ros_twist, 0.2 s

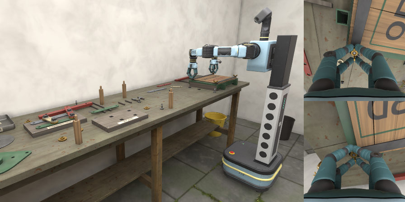R 563 -182 910, -1 0 -100, 20 98 0, 0, tips 21 -8 130, 19 1 129, -19 10 131, -19 -4 129. L 560 209 910, 0 0 -100, -98 -19 0, 0, tips 19 8 131, 19 -9 131, -19 -8 131, -19 9 131. Base. Camera -523 1778 1262, 69 -66 -30, -70 -72 0

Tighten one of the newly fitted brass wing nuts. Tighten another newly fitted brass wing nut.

right_twist: {linear: {x: 0.000, y: 0.000, z: 0.000}, angular: {x: 0.00, y: 0.00, z: 0.00}}
right_gripper: {position: 0.000}
right_thumb: {thumb_x: 0.000, thumb_y: 0.000, thumb_z: 0.000}
right_index: {index_x: 0.000, index_y: 0.000, index_z: 0.000}
right_middle: {middle_x: 0.000, middle_y: 0.000, middle_z: 0.000}
right_ring: {ring_x: 0.000, ring_y: 0.000, ring_z: 0.000}
left_twist: {linear: {x: 0.000, y: 0.000, z: 0.000}, angular: {x: 0.00, y: 0.00, z: 0.00}}
left_gripper: {position: 0.008}
left_thumb: {thumb_x: 0.000, thumb_y: 0.027, thumb_z: 0.002}
left_index: {index_x: 0.000, index_y: -0.025, index_z: 0.001}
left_middle: {middle_x: 0.000, middle_y: -0.025, middle_z: 0.001}
left_ring: {ring_x: 0.000, ring_y: 0.022, ring_z: 0.002}
cmd_vel: {linear: {x: 0.000, y: 0.000}, angular: {z: 0.00}}
